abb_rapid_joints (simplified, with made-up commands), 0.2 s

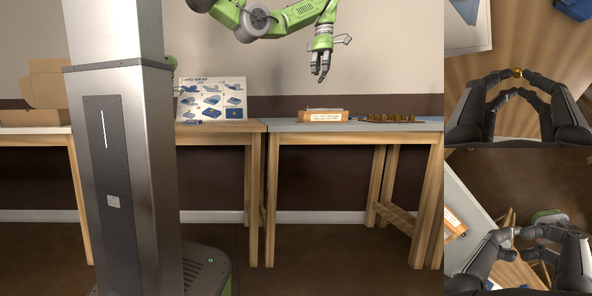R joints 47 -12 63 64 64 -152 -155, 365 -497 991, 0 0 -100, -99 14 0, 0, tips 1 0 147, 18 11 109, -18 11 109, -18 -11 108. L joints 8 -19 46 72 38 -126 64, 424 275 860, -6 11 -99, -88 -47 0, 15, tips 18 14 146, 18 -17 146, -18 -6 146, -18 7 146. Torso joints 806. Base. Camera -546 -490 909, 89 39 -21, 40 -92 -1
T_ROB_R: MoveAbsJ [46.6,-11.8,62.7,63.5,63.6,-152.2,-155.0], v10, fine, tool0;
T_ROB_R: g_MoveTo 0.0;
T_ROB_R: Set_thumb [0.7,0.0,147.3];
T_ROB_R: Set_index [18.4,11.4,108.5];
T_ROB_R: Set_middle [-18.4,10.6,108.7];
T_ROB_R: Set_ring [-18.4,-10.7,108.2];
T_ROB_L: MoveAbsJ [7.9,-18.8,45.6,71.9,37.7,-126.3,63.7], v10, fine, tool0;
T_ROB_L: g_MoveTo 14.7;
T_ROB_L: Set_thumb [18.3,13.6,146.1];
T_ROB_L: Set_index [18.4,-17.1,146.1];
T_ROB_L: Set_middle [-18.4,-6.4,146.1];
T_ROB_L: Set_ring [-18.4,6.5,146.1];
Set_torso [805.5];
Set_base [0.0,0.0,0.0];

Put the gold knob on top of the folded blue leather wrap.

T_ROB_R: MoveAbsJ [46.6,-11.9,62.8,63.6,63.7,-152.3,-155.0], v10, fine, tool0;
T_ROB_R: Set_thumb [0.7,-0.4,147.1];
T_ROB_R: Set_index [18.4,11.3,108.8];
T_ROB_R: Set_middle [-18.4,10.2,109.2];
T_ROB_R: Set_ring [-18.4,-11.5,108.7];
T_ROB_L: MoveAbsJ [-0.7,-22.1,49.7,71.4,40.0,-128.4,75.2], v300, fine, tool0;
T_ROB_L: g_MoveTo 0.0;
T_ROB_L: Set_thumb [18.3,10.8,145.2];
T_ROB_L: Set_index [18.4,-13.0,145.0];
T_ROB_L: Set_middle [-18.4,-2.7,144.3];
T_ROB_L: Set_ring [-18.4,2.9,144.3];
Set_base [0.2,-0.2,0.0];
